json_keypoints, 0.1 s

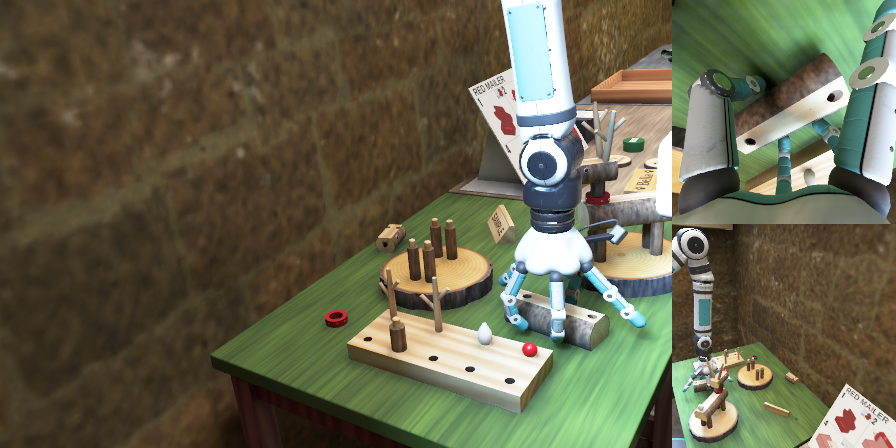R 340 11 24, 0 0 -100, 18 98 0, 79, tips 0 -47 146, 111 -36 131, 28 38 147, -28 39 146, -111 -36 131. Base. Camera 33 832 544, 61 -70 -36, -78 -61 -13
{"arm": {"points": [339.7, 11.4, 144.0, 330.9, -37.5, 24.1, 348.5, 59.8, 23.9], "thumb": [0.0, -47.1, 146.2], "index": [111.3, -36.1, 130.7], "middle": [27.9, 38.5, 146.6], "ring": [-27.8, 38.6, 146.5], "little": [-111.4, -36.2, 130.6]}, "base": [0.0, 0.0, 0.000]}

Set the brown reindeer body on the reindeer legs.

{"arm": {"points": [340.4, 11.2, 144.1, 332.2, -34.2, 24.3, 348.5, 56.0, 24.0], "thumb": [0.0, -43.1, 146.2], "index": [113.6, -36.8, 129.1], "middle": [24.9, 34.4, 146.6], "ring": [-24.8, 34.6, 146.5], "little": [-112.4, -36.2, 128.6]}}
